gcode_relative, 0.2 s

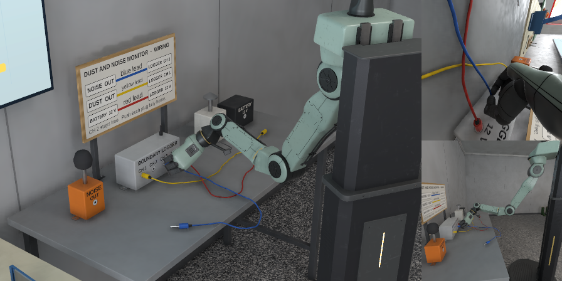R 690 312 48, 73 35 -59, -57 78 -25, 0, tips 24 42 128, 25 66 131, 8 53 87, -14 48 78. Base. Camera -1299 892 1120, 85 -31 -42, -35 -94 0

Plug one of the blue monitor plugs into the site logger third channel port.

G91 G1 X4.6 Y3.4 Z-0.3
M100 (thumb) 1.3 5.9 -3.9
M100 (index) 1.5 -4.0 -3.2
M100 (middle) 0.1 0.1 -2.5
M100 (ring) 0.0 0.0 -1.1
